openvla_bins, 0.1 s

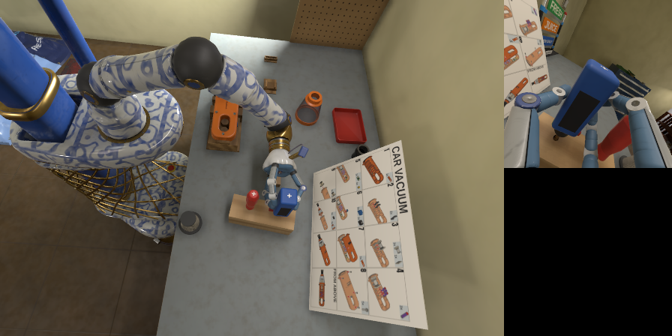R 72 92 665, -3 91 -42, -99 -7 -8, 35, tips 0 -36 147, 14 16 142, -13 15 142. Base. Camera 1582, 8 -44 -90

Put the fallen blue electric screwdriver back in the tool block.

128 128 128 128 128 128 41 128 122 130 131 131 130 125 131 130 128 128 128
